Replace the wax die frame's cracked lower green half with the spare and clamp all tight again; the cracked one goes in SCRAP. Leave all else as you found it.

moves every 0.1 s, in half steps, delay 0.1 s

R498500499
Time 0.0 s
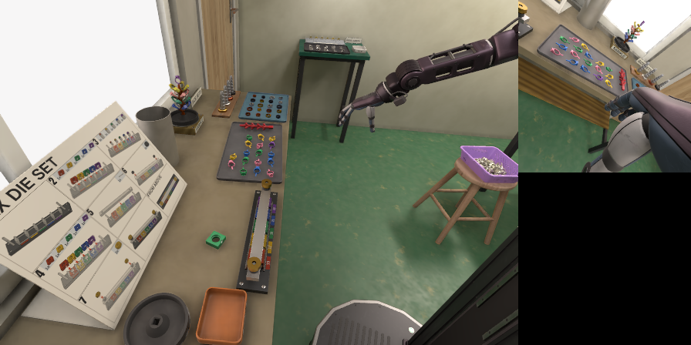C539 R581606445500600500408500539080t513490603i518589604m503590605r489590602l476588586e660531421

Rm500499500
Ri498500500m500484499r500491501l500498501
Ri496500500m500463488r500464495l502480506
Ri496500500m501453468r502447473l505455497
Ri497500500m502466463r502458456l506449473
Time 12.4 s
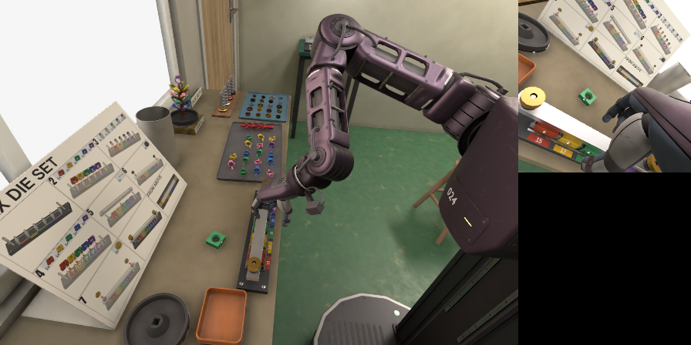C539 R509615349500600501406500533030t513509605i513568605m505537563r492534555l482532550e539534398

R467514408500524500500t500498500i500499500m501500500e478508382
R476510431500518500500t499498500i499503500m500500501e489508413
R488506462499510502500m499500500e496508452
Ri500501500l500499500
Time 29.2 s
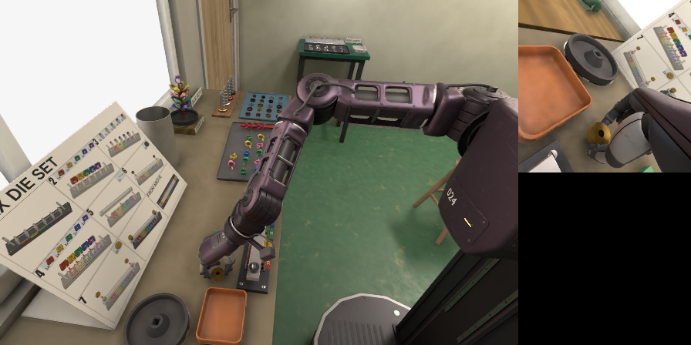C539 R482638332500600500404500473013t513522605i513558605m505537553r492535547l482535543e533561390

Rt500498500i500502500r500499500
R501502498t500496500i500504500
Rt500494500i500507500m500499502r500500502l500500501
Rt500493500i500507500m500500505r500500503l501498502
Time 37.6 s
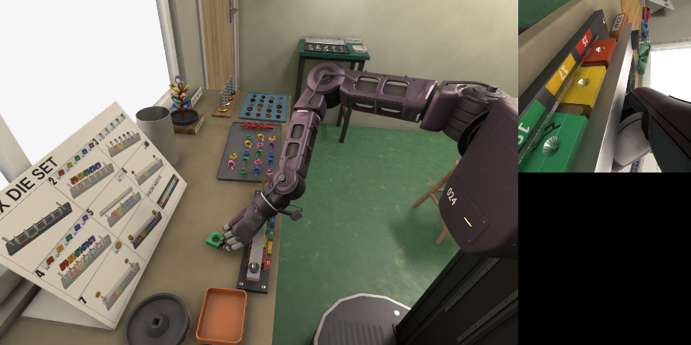C539 R487638355445580525460500408022t513515605i513564605m505537562r492534556l482533550e543561414

R499502497495500488500t500504499i500498500
R501504498t500506500i500495500
Rt500505500i500495500
R500502500500502500500t500505500i500494500
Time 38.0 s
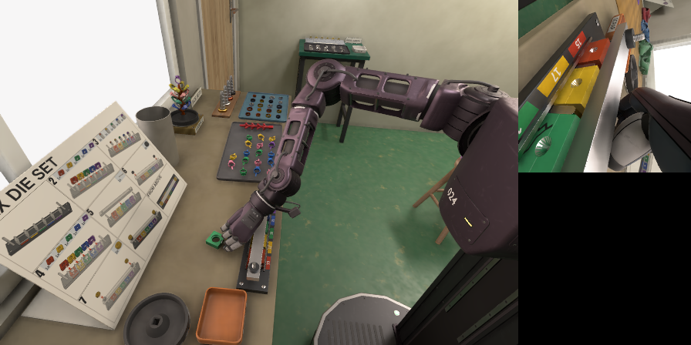C539 R487638355449583523460500408018t512519605i512562606m505537562r492534556l482533550e542560413

R500502500t500506500i500494500
Rt501505500i501494500
Rt501505500i501493500
Rt501504499i501494499
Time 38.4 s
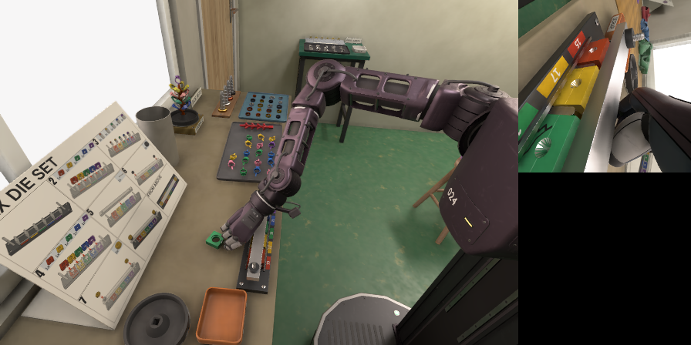C539 R487638355449583523459500409013t512522605i512559606m505537562r492534556l482533550e543560413

Rt502509497i502488497m500500498r500500498l500500499
Rt502515496i503483495m500500497l500500498
Rt502515496i503483495r500500497
Rt501516496m500500497l501500498
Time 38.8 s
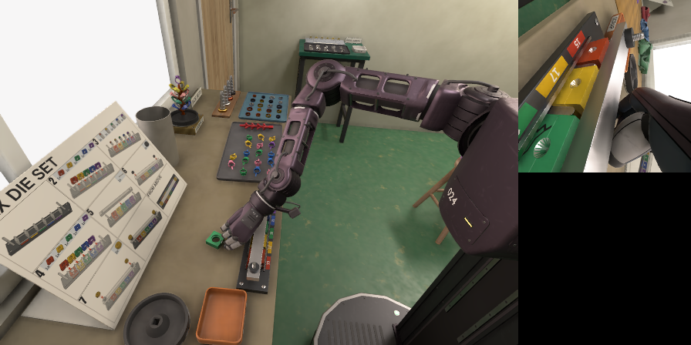C539 R487638355449583523459500409011t512523605i513558606m505537559r492533553l482533548e543560413

R502498501i502483495r500500498l501500498
R502490501m500500497r500500498
R501478503t501514496i502484495r500500498l500500498
R496464507498506499500t501510497i502488497m500500497r500500498
R493460512493516496500t500507498i501491498r500500498l500500498
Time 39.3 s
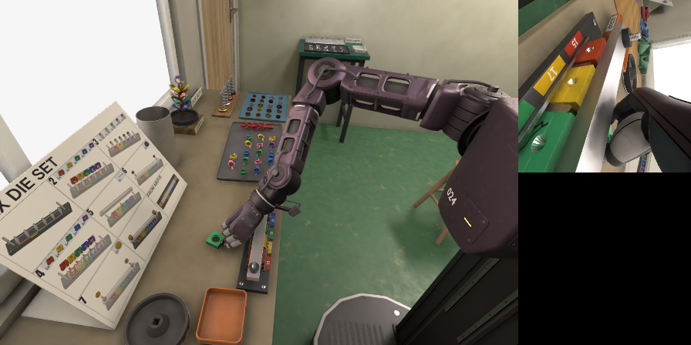C539 R487636355449583523459500409011t512523605i512557606m505537556r492533551l482533546e543557414

R491468518486536493500t500508498r500501498l500501499
R490482519482552491500t501511497i502489497m500501499l500501499e503500504
R489490521479560489500t501512497i502488497m500501499r500501499l500501499e500506500
R487492520479560489500t501514496i502486496m500501499r500501499
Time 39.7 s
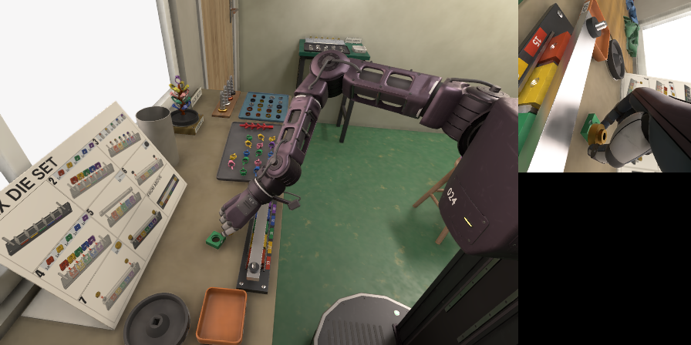C539 R486631359460588526437495423012t512522605i512557606m506537554r492534549l482534544e544556415

R488492523479560489500t501515496i502485496m500500499l500501499
R487492525479562489500t501516495i503484495r500501499
R489494526479564489500
R489494526479562489500e497508496
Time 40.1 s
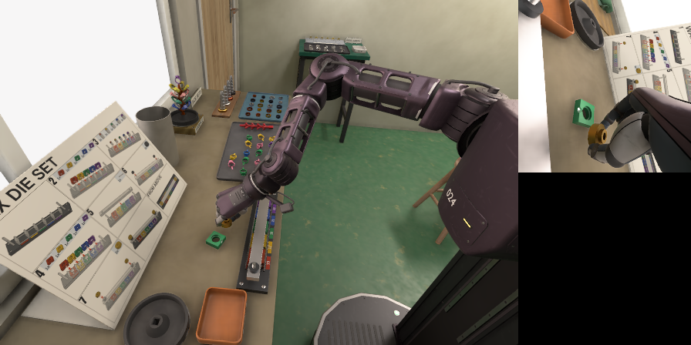C539 R483630364479594525411492456012t512523604i513557606m506538553r492535548l482535543e544558415

R489494526477562488500r499501499e496504495
R488494527476562490500e497502496
R488496527478562491500e495504493
R490496531475558491500
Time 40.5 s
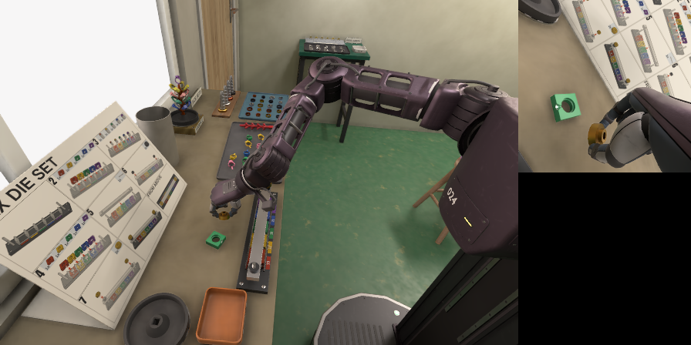C539 R481629369495599515400496498011t512523604i514557606m506538553r491536547l482535543e543559414

R491496538462544500500t501515496
R492498545449530511500t501510497i500489497
R493500551441520518500t501508498i500491498
R495502552439518522500i500492498r500500501
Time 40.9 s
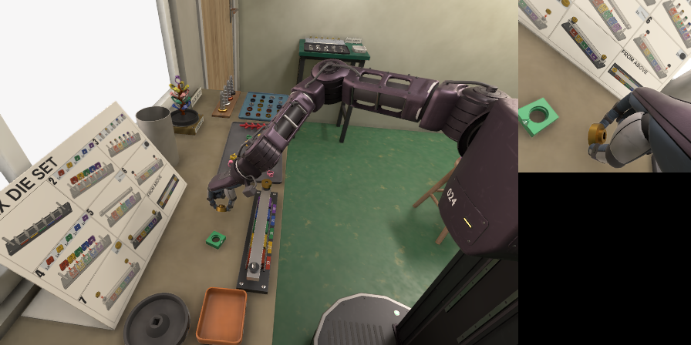C539 R479629375497600493403499525012t512523604i513557606m506538553r491536547l482535543e547562419

R493504551440518523500t501510498i501490498m500500501
R495508547441518521500t502512497i502489497
R495512543441516521500t502513497i502487497m500501500r500500499
R497518535444514520500m500500499
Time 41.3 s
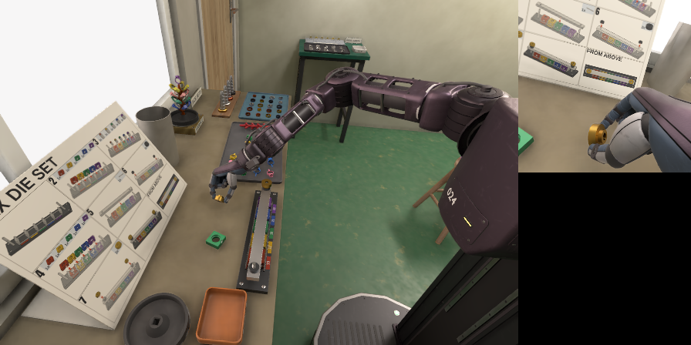C539 R477630385479585451408499538012t512522604i512557606m506538554r491536548l482535543e563573433

R500528522453508520500t501513497
R501530512465502515500t501514496i502485496
R503520504481500510500t500512497i502487496
Rt500509498i502490498
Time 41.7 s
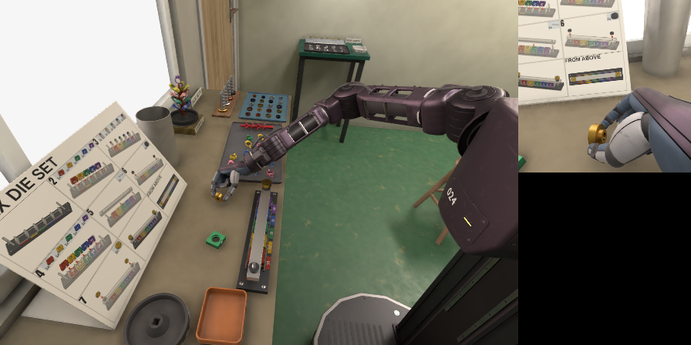C539 R476634389468564430410501543012t513523604i512557606m506538553r491536547l482535543e569582434

R502500496t500507498i501492498m500500501
Rr500500501l500499501
Rm500500502
R501502498t501508498
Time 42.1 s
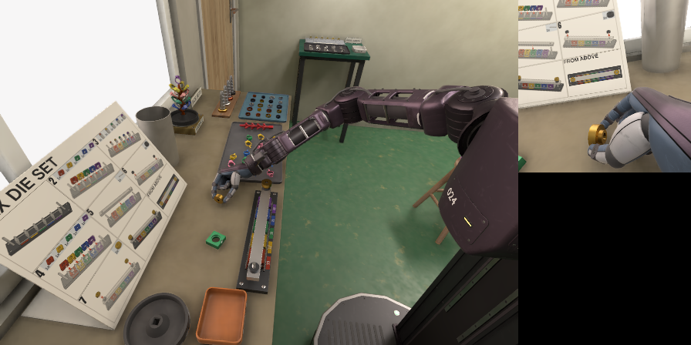C539 R477635389467563430410500543013t512522604i512557606m506538553r491536548l481535543e569583434

R501506498
R501510498
R501510498i501493499
R501508498t500503499i500497499
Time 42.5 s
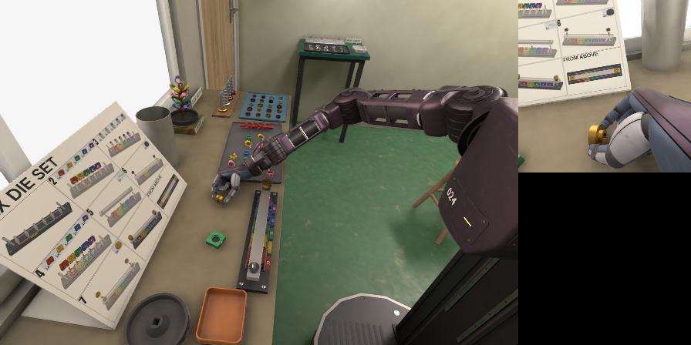C539 R477636389467563430410500543012t512522604i512557606m506538554r491536548l481534544e569585434

Rt500499500i500501500
Rt500497500i500502500
Rt500495500i500504500
Rt500493500i500506500m500500502r500499502l500500501
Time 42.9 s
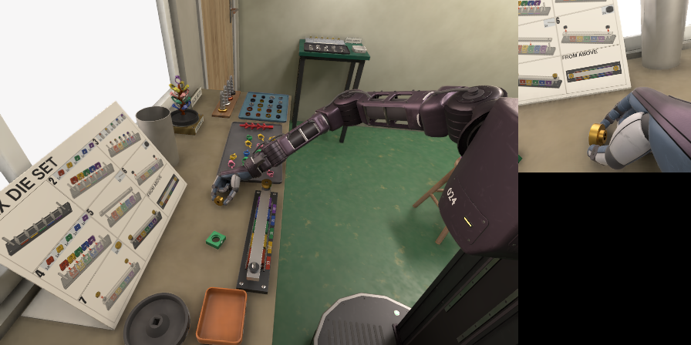C539 R476637389467563430410500543015t512521604i512559606m506538555r491536548l481534544e569585433

Rt500495500m500499504r500499504
Ri500502499m500500505r500499503l501499504
Rm500500505l501499504
Ri501500500m500500504r500500502l500500503
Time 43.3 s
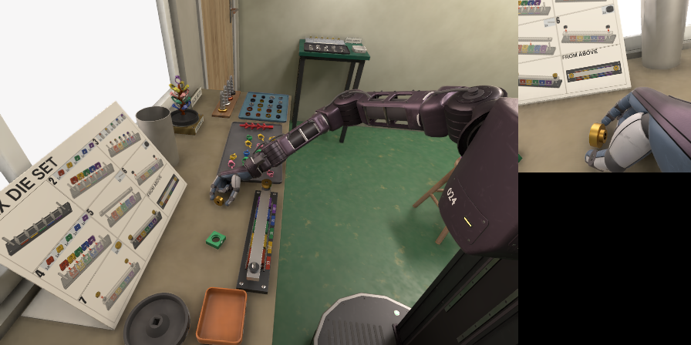C539 R477637389467563430410500543023t512515604i512564605m506537559r491534551l482534546e569585433

R501498498504500497500t501500500l500500501
R500496496515500492500r500500502l500500501
R498494495530500486500r500500502e470454498
R497494492545500479500
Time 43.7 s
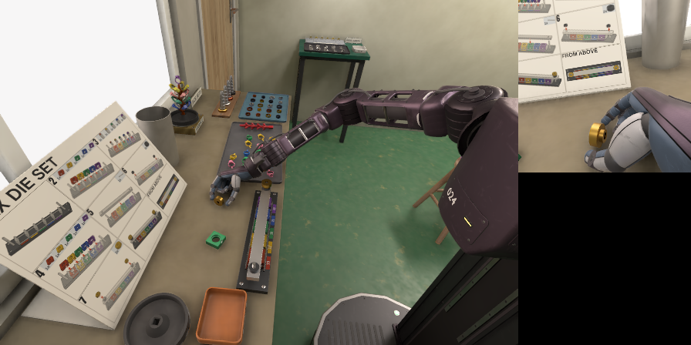C539 R477637389469568434410500543023t513514604i513565605m506537562r491534554l482533549e567581433

R496492491555500473500l501500501
R497494489562500469500r500499501
R497494489563500470500
R497494489563500470500l500499500
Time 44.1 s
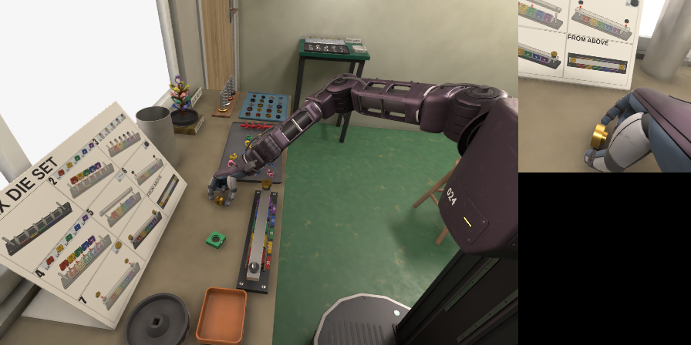C539 R476637388483591463410500543023t513514604i513565605m506537562r491534555l482533550e556570427

R495494488563500470500e433462433
R496498486563500470500e428468417
R496500486563500470500
R498502487564500468500
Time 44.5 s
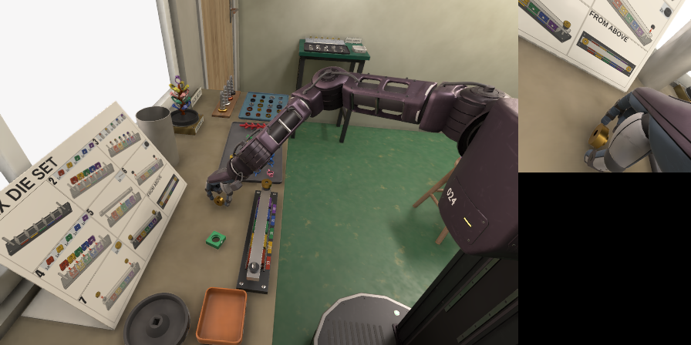C539 R476637388502600505410500543023t513514604i513565605m506537562r492533555l482532550e543564413

R497502489564500468500e446502392
R497504489563500470500e449502378
R497504489558500472500e462512383
R498502490548500478500e475518398
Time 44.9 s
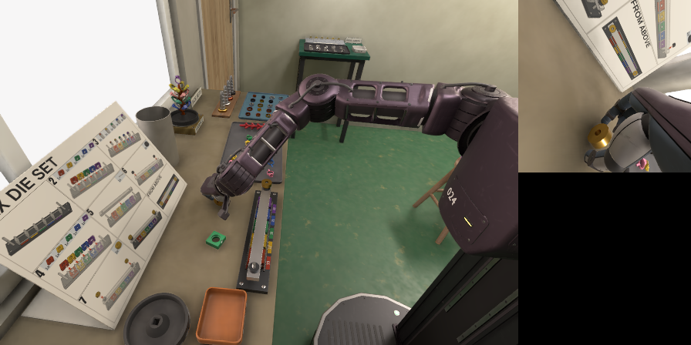C539 R475637388520589541410500543023t513514604i513565605m506537562r492533555l482532550e535564397

R502502492533500484500e485514422
R500500496518500491500
hold
hold
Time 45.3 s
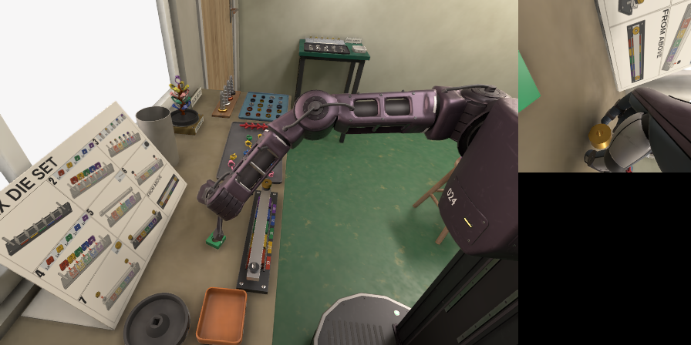C539 R475637387530573561410500543023t513514604i513565605m506537562r492533555l482532550e532567381

hold
hold
R500498500t500505500i500495500
hold
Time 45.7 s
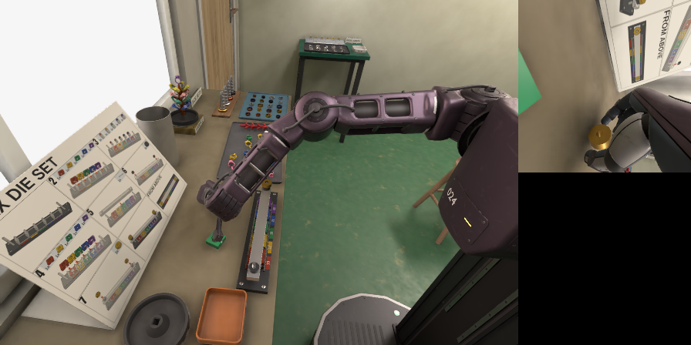C539 R475637387530573561410500543023t513515604i513564605m506537562r492533555l482532550e532567381

R500498500502500501500i500495500
Rt500504500i500495500
Ri500495500
Rt500504500i500495500
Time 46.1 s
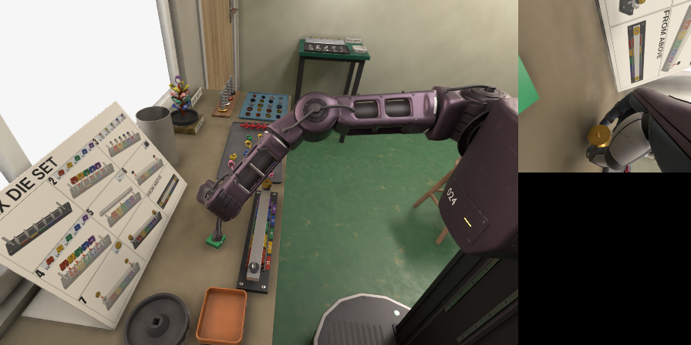C539 R475637387529573562410500543014t513520604i513557606m506537562r492533555l482532550e532567380

Rt500501500i500497499
Rt500506499i500493498m500500499r500501499
Rt500511497i501489497m500500497r500500497l501500498
Rt501512497
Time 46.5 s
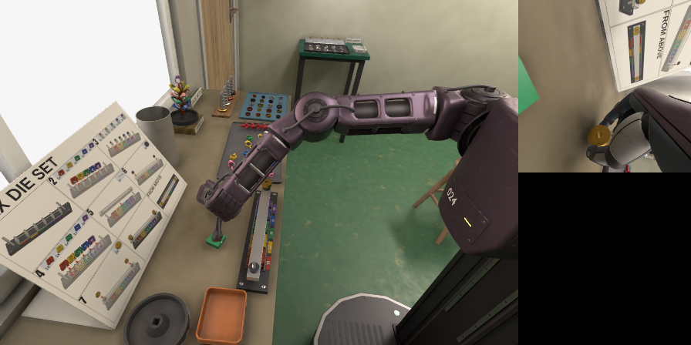C539 R475637387529573562410500543013t513520605i513556605m506537562r492534555l482532550e532567380

Rt501513497i502488497m500500497r500500498l501500498
R503498499m500500497r500500498l501500498
Rr500500498
Rm500500497r500500498l500500498
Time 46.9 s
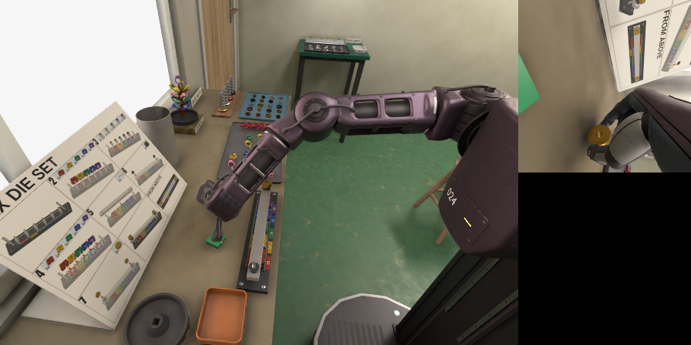C539 R475637387529573562410500543012t513521604i513556605m506537557r492533552l483532547e532567381

R502494501490500506500
R505486503473500513500m500500498r500500498l500500498
R506480506460500520500m500500498r500500498l500501498
R509482505457500521500
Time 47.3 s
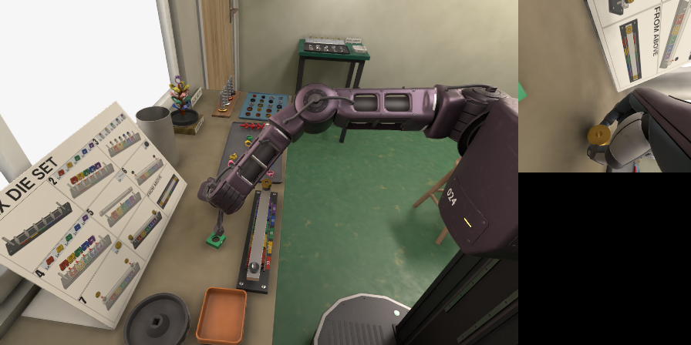C539 R475636388524583550410500543012t513521604i513556605m506537555r492533549l482533544e533562389

R509488505458500519500
R511492506458500519500m500501499r500501499l500501499e529474574
R510492507455500521500
R511494508448500527500
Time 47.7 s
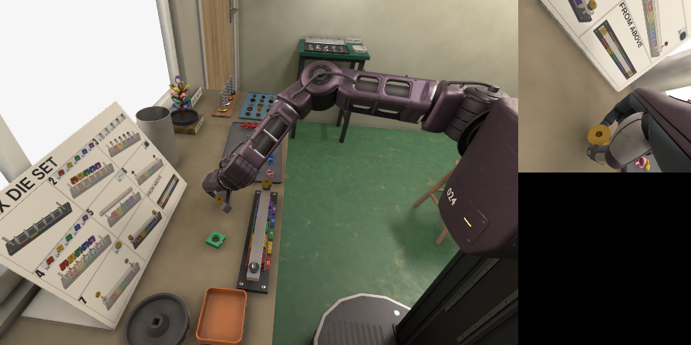C539 R476635388513595528410500543013t513521604i513556605m506538553r492534548l482534543e536557401

R513494509442500528500
R515500510442500528500r500501499l500501500
R512502511440500527500
R511506510440498527500
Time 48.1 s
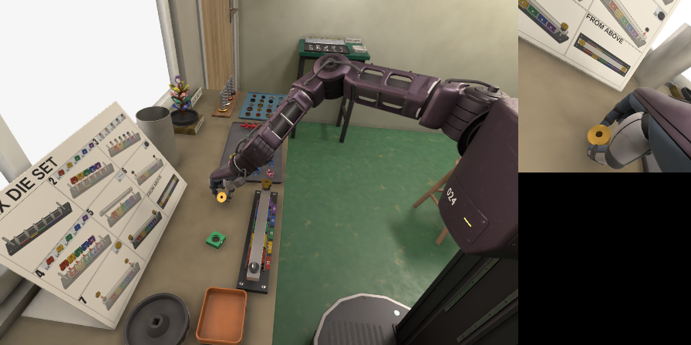C539 R478635389493599485410500543013t513521604i513556605m506538553r492535547l482535543e550560423

R509508509443498526500e567542562
R510510507443498526500e562550549
R510512507443498526500e563562540
R510510507442498528500e563574531
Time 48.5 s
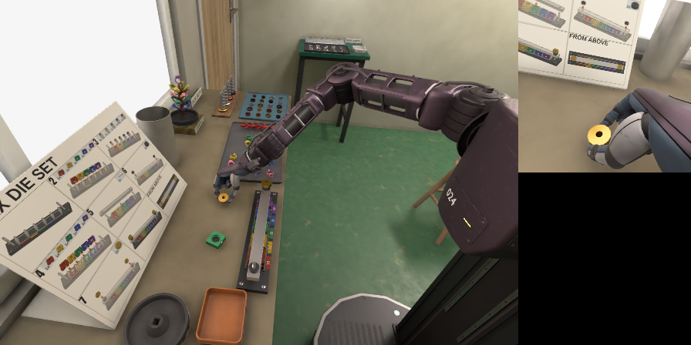C539 R479636389479586453409501542013t513521604i513556605m506538553r492535547l482535543e559566431

R510512507455498521500e553570519
R505506503476498512500e528540508
hold
hold
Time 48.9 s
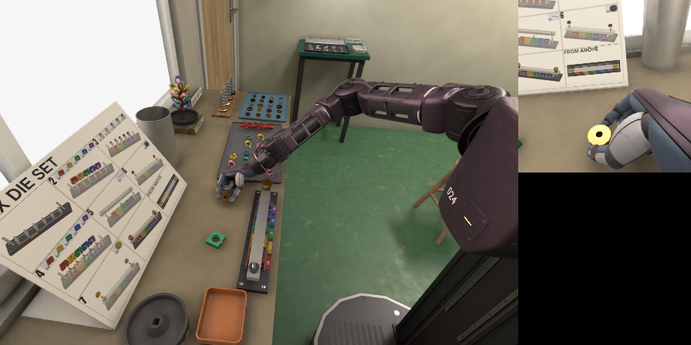C539 R480637390471568433408500540013t513521604i513556605m506538553r492535547l482535543e568578435

R501498498500502500500
hold
hold
hold
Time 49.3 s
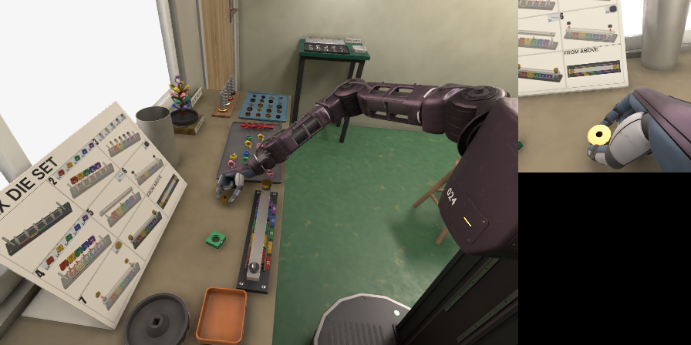C539 R480637390470568433409500541013t513521604i513556605m506538553r492535547l482535543e569578436

hold
R501506498
R501510498t500509498i501491498r500501500
R501510498t500503499i500497499
R501502498t500499500i500501500r500499500
Rt500497500i500503500r500499500
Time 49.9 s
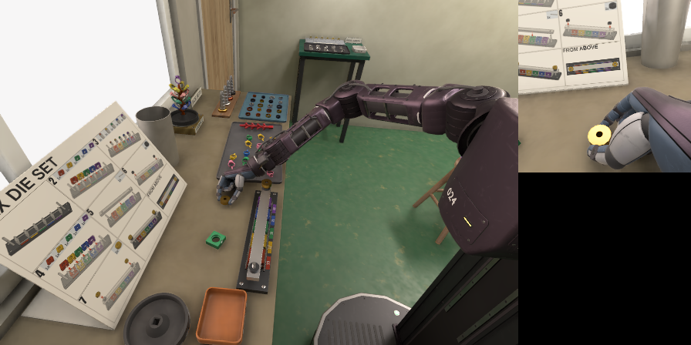C539 R480638390470568433409500541014t512521604i512556605m506538553r492536547l482535543e569580435

Rt500495500i500505500
Rt500493500i500508500m500499504r500500503l501498502
Rt500495500i500506500m500498506r500499503l500499502
Rt500498500i500503500m500499506r500499506l500499505
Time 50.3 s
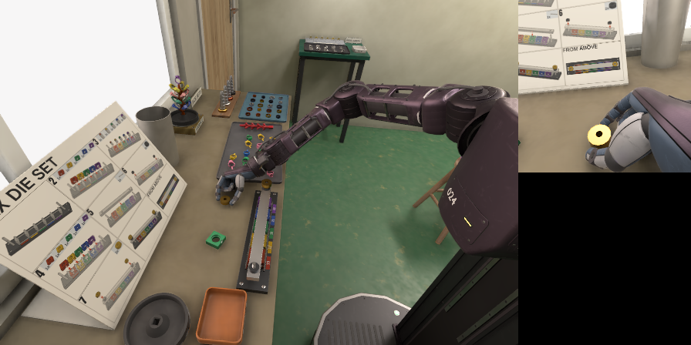C539 R480638390470568433409500541023t512515604i512563606m506537555r492535549l482534544e569580435

Rm499500505l500499504
Rr500499503l500500502
R500488496508498497500m500500502r500500502l500500501
R500466491523498490500l500500502
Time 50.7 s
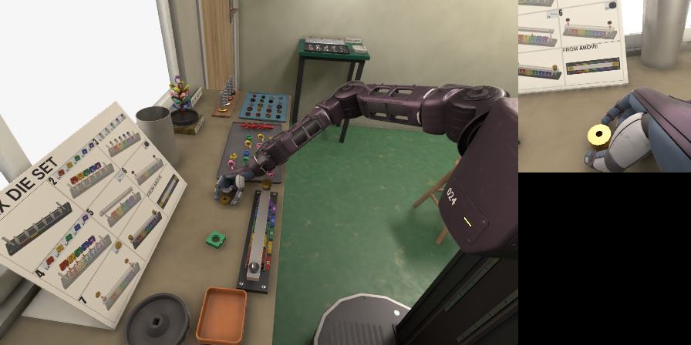C539 R480638390470568433409500541024t512514604i512565606m505537561r492533554l482533548e568579435

R501446480539500482500m500500501
R506440467552500478500
R516444445556496475500t500502500i500497500
R523448417555490477500t501507499i501492499m500500499r499500499l501500499
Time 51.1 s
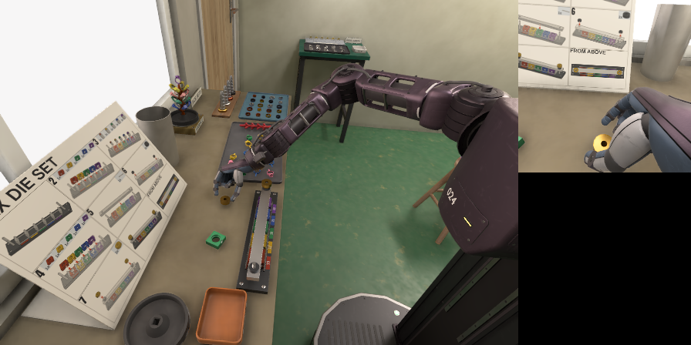C539 R481630387479586454409499540024t512514604i512565606m505537562r492534555l482533550e559562432

R531456394554484479500t500502500i500498500m500500501r500500501l501500500e426426427
R534462380553482481500t501506499i501494499m500500499r500501500e419432405
R535470378547478484500t500501500i500498500m500500501r500500501e425444397
R540476377538470488500t500499500i500501500e440458403
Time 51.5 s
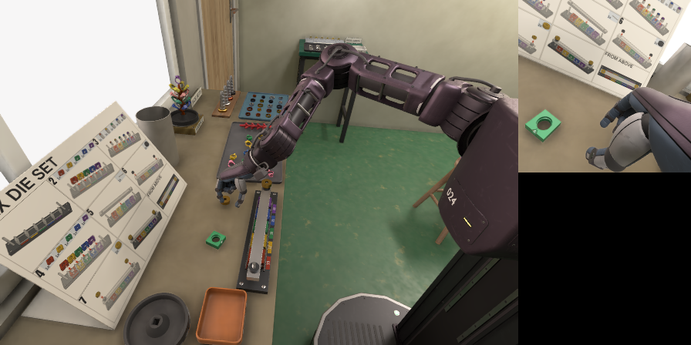C539 R486623371493598482405499533017t513518604i513560605m505536562r492534555l483533550e548551421

R543484380524460492500e457472419
R546490384511448497500e471486439
R544496387503442499500e480492453
R545500390500442500500
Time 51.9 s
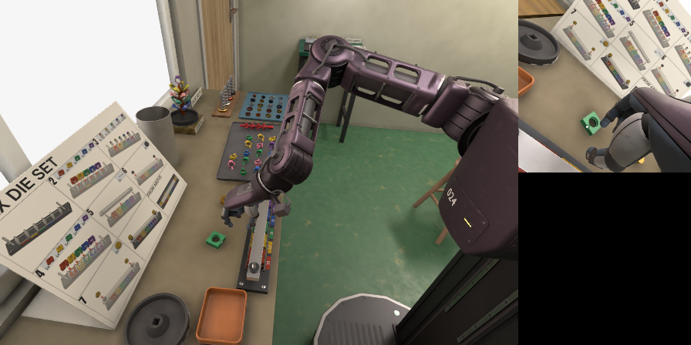C539 R495619346500600500400500502018t513518604i513561605m505536563r492534555l483533550e538545402

R536510410500452500500
R526524439498468499500
R514536469498482499500
R507538488
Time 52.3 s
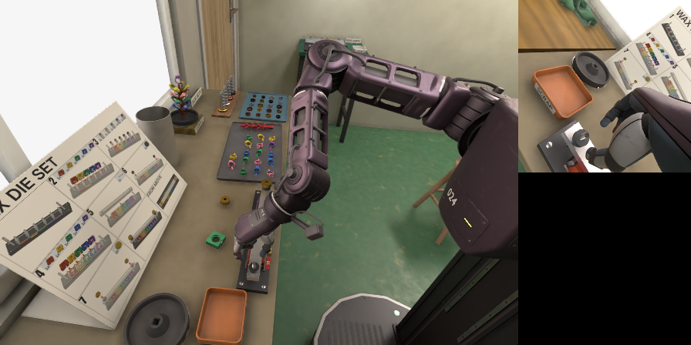C539 R501622330500600500403500474018t513517604i513561605m505536563r492534555l483533550e535548396

R503526495
R501512498
hold
hold
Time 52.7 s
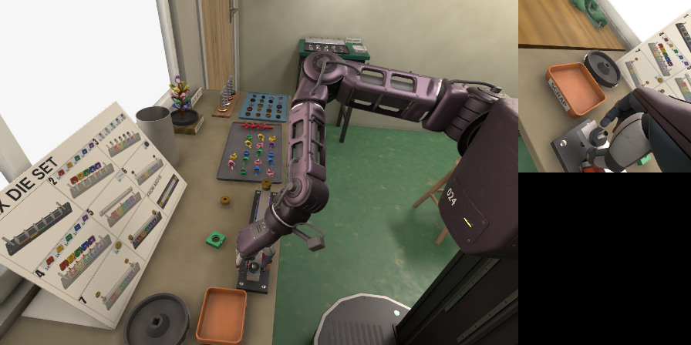C539 R501627330500600500404500472018t513517604i513561605m505536563r492534555l483533550e535551396

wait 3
Rt500504500i500496500
hold
R501500498500502500500i500496500
Rt500503501i500496500
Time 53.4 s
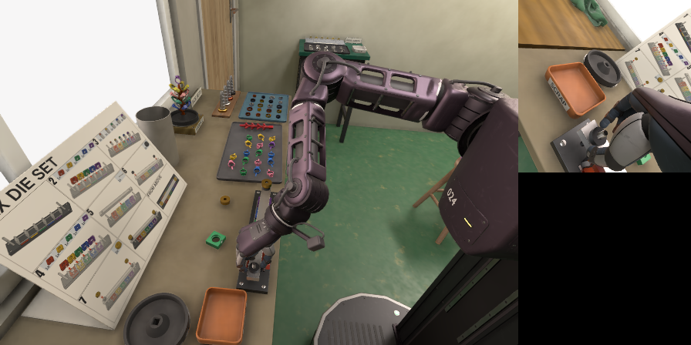C539 R501627330500600500404500473014t513521604i513558605m505536563r492534555l483533550e535551396

R501500498i500496500
Rt500503500i500496500
Rt500505500i500501500
Rt500505500
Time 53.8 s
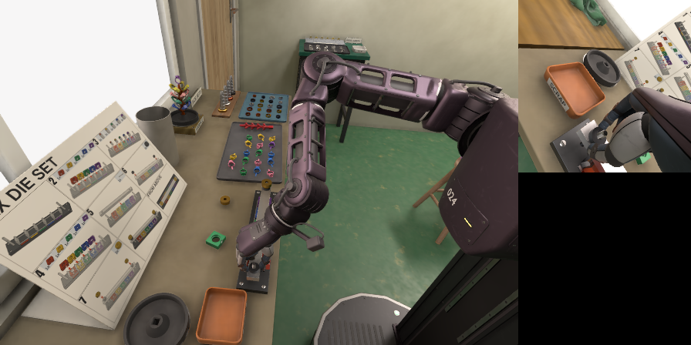C539 R501627330500600500404500473009t513524605i513556605m505536563r492534555l483533550e535551396

Rt500505500
Rt500502500i500499500
Rt500506498i500494499m500500499r500500499
Rt501511496i501489497m500500497r500500498l500500498
R501494498t501513496i502488497r500500497
R501482498m500500497l500500498
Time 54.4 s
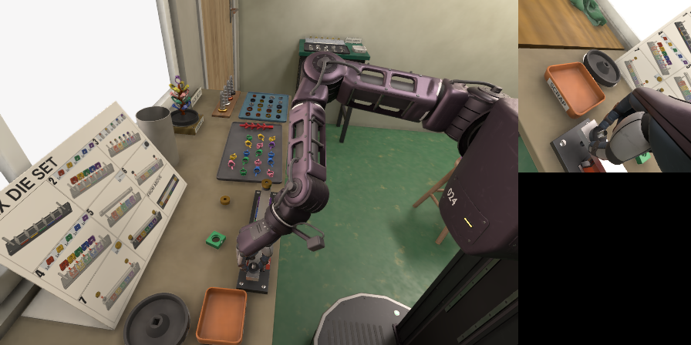C539 R501627330500600500404500473007t513525605i513555605m505537562r492534555l482533549e535551396

R501472498i501489497m500500497r500500498l500500498e503474499
R501466498r500500498
R498468504m500500497r500500498l501500498
R495470513
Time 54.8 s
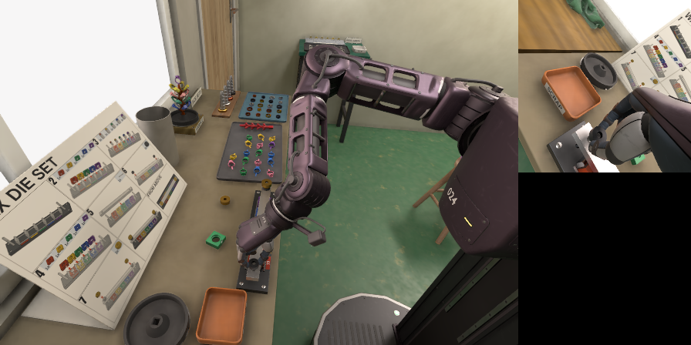C539 R501622330500600500404500473006t513526605i513554605m505537558r492533552l482533547e535547396

R488480535m500500497r500500498l500500498
R479500561
R470518586e526508561
R465528601m500501498r500501498l500501499e530512563
